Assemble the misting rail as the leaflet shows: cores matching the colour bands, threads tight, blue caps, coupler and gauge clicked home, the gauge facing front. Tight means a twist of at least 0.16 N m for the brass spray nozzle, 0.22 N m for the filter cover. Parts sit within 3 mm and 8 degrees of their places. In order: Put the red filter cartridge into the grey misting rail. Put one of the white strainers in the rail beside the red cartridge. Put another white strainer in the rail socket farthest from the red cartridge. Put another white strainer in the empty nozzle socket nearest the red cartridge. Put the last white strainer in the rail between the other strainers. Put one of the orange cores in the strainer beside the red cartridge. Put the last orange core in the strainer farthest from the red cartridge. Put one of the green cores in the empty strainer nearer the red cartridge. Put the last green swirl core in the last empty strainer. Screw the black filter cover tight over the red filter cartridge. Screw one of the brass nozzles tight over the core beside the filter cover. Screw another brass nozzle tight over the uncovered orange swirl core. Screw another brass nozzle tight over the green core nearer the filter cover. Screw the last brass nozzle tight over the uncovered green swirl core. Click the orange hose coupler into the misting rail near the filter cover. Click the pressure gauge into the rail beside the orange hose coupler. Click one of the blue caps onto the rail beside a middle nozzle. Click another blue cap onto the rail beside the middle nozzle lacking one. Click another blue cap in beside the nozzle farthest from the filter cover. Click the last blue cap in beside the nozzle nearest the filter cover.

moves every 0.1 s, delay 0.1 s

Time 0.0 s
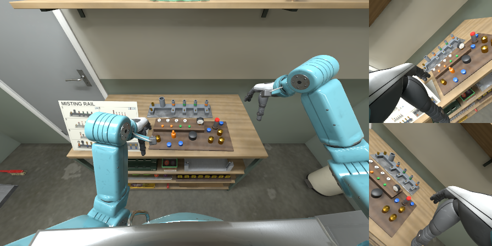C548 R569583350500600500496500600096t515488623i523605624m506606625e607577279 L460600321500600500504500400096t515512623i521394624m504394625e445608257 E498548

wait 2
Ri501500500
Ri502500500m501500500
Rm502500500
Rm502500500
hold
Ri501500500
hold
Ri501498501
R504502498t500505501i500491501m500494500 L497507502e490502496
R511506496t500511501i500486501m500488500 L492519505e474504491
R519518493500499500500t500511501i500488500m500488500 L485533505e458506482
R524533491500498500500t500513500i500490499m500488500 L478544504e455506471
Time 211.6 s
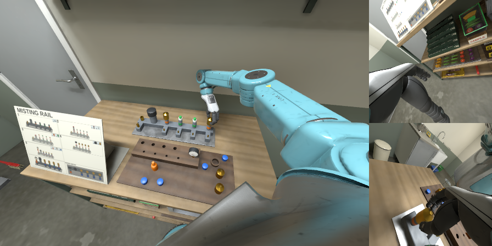C545 R534614374500600500528500404039t515520624i524574625m506574625e553547338 L399669205500600500550500413096t515512623i521394624m504394625e434572136 E470546

hold
R500500500500501500500i500495500m500495500
Rt500504500i500495500m500495500
R501500500500503500500t500504500i500495500m500499500
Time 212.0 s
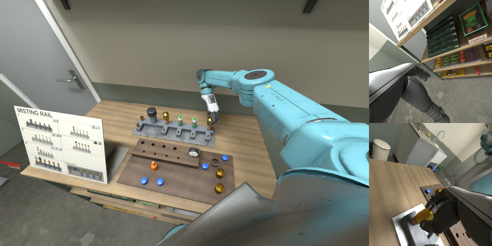C545 R534614375500600500527500404030t515524624i524569625m506569625e553547338 L399669205500600500550500413096t515512623i521394624m504394625e434572136 E470546

R500500500500511500500t500503499i499498499m500498499
R500500500500521500500t501511497i499495498m500495498
R500500500500537500500t503519494i498491497m499490496
R500500500500551500500t502515496i499493498m500493497
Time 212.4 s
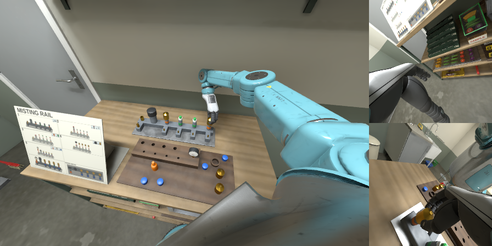C545 R534614374500600500511500401028t514525624i524567625m506568625e554548338 L399669205500600500550500413096t515512623i521394624m504394625e434572136 E470546

R501500500500558500500t502515496i499492498m500492497e551496491
R501500500500560500500t502517496i499491498
R501500500500560500500t503519495i498490498m499490497
R501500500500560501500t503521494i498489497m499489497e562491474
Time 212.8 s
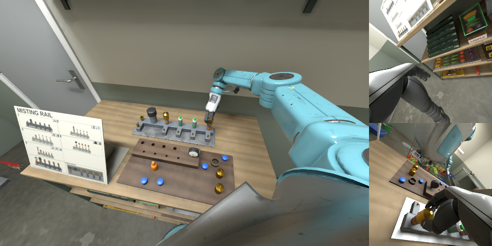C545 R534615375501600500437501422026t514526624i525567625m507567624e573548335 L399669205500600500550500413096t515512623i521394624m504394625e434572136 E470546

R501500500501560501500
R500500499501558501500i498488497
R500500499501550501500
R500500500500541501500
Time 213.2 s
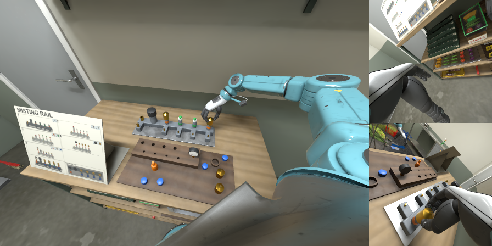C545 R534614375501600500400501497025t515527624i524567625m506567625e596544324 L399669205500600500550500413096t515512623i521394624m504394625e434572136 E470546

R500500500500536500500
R500500500500534500500
R500500499500533500500
R500500499500533500500
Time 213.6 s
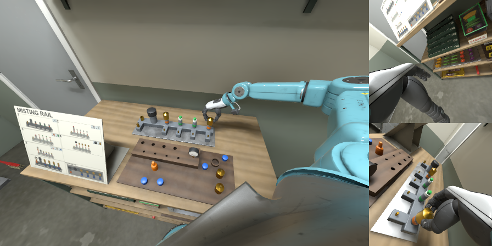C545 R534614374501600500414501551025t515526624i524567625m506567625e603542317 L399669205500600500550500413096t515512623i521394624m504394625e434572136 E470546

R500500499500533500500
R500500499500536500500
R500500500500539500500
R500500500500542500500
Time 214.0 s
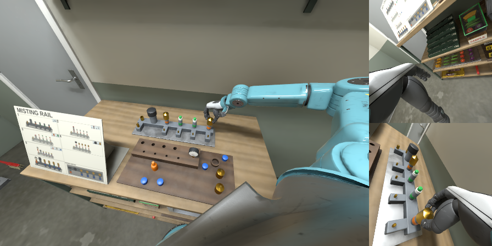C545 R534614374500600500447501585025t515527624i524567625m506567625e604542316 L399669205500600500550500413096t515512623i521394624m504394625e434572136 E470546

R500500500500549500500e477503520
R500500500500556500500
R500500500500560499500
R500500500500560499500e452507529
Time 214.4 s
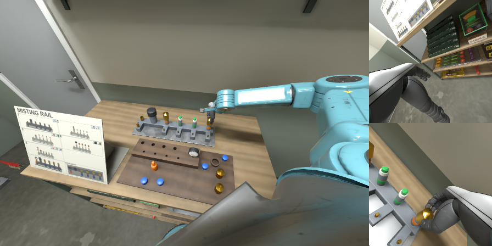C545 R534615374499600500514500599025t515526624i524567625m506567625e596544323 L399669205500600500550500413096t515512623i521394624m504394625e434572136 E470546

R500500501500560499500
R500500501499560499500
R500500500499561500500
R500500500499561500500e459510511
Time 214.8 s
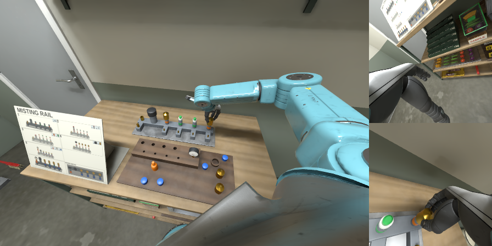C545 R534615375500600501584500554025t514526624i524566625m506566625e577547333 L399669205500600500550500413096t515512623i521394624m504394625e434572136 E470546

R500500500499560499500t504522493m500491496e461502509
R500500499499556499500e465492508
R500500500500536500500
R500500500500514500500
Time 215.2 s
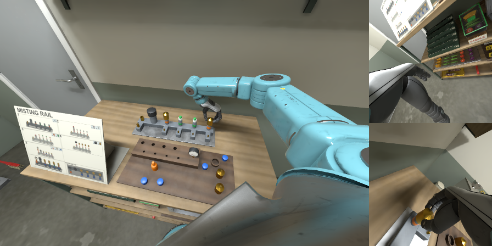C545 R534615374500600500598500481025t514526624i524566625m506566625e561548337 L399669205500600500550500413096t515512623i521394624m504394625e434572136 E470546

hold
Rt503515496i498493498m500494498
Rt502511497i499495498m500495498
Rt501504499i500498499m500498499e499496501
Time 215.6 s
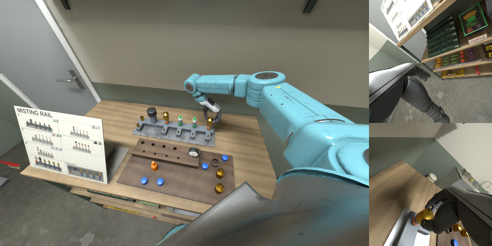C545 R534615374501600500592499460025t514526624i524566625m506566625e559548337 L399669205500600500550500413096t515512623i521394624m504394625e434572136 E470546

R500500500500499501500t499500500i501500500m500501500
R500499500500497501500t500499500i500501500
R500499500500491500500t500499500i500502500m500502500e503493500
R500500500500473500500t500498500i499502500m500502500
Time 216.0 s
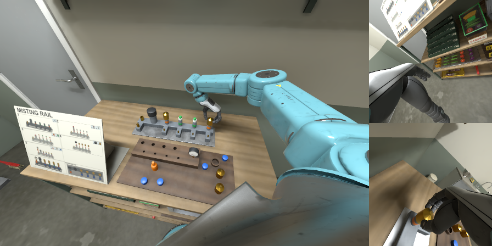C545 R534615374500600500592500462029t514524624i525568625m506568625e560547337 L399669205500600500550500413096t515512623i521394624m504394625e434572136 E470546

R500500500500455500500t500495500i500506500m500505500
R500500500500446500500t500495500m500505500e529487495
R500500500500444500500t500497500i500504500
R500500499499444500500
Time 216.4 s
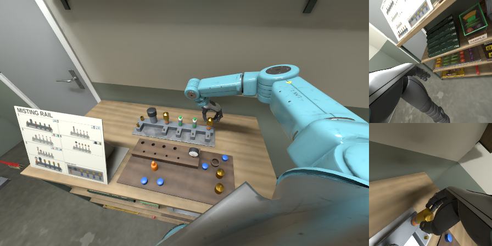C545 R534615375500600500600500507035t514521624i524571625m506571625e567542337 L399669205500600500550500413096t515512623i521394624m504394625e434572136 E470546

R500500499500444500500m501500500
R500500500500444500500t501501500
R500500500500444501500
R501500500500444501500
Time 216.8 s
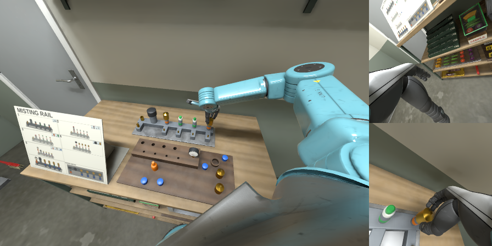C545 R534615374500600500555500584040t515519624i524574625m506574625e584540331 L399669205500600500550500413096t515512623i521394624m504394625e434572136 E470546

R501500500500445500500
R501500500500448500500
R501500500499452501500e521497482
R501500501499458501500
